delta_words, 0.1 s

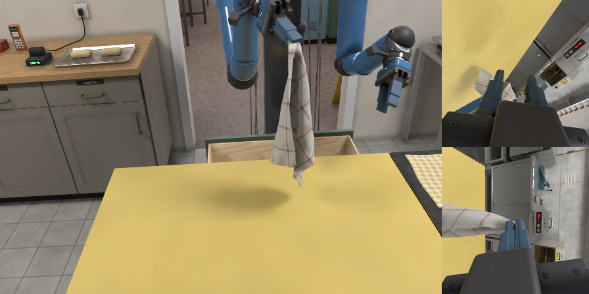R 147 297 899, 43 41 -81, 19 -91 -36, 3. L 419 522 977, -35 56 -75, 26 -71 -65, 34. Base. Camera 1547, -4 54 84, 100 7 0

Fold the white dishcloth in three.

R right 0 open 2 L right 0 B500500500
